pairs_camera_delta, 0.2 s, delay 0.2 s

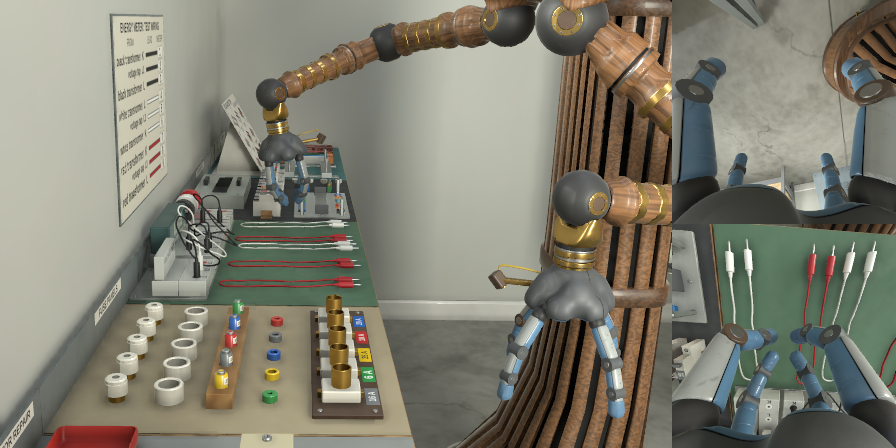R -123 -74 2129, 16 95 28, -62 32 -72, 32, tips 0 -26 179, 26 0 179, 0 26 179, -25 0 179. L 349 235 1212, -3 97 25, -47 -24 85, 195, tips 0 110 179, 110 0 179, 0 -110 179, -110 0 179. Base. Camera 576, 3 -97 -25

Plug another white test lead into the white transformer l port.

R: position x=+56 y=+9 z=+64 rotation rx=+0.9 ry=+1.6 rz=-10.1 grip=+1 thumb thumb_x=+0 thumb_y=+0 thumb_z=+0 index index_x=+0 index_y=+0 index_z=+0 middle middle_x=+0 middle_y=+0 middle_z=+0 ring ring_x=+0 ring_y=+0 ring_z=+0 | L: position x=+0 y=+0 z=+0
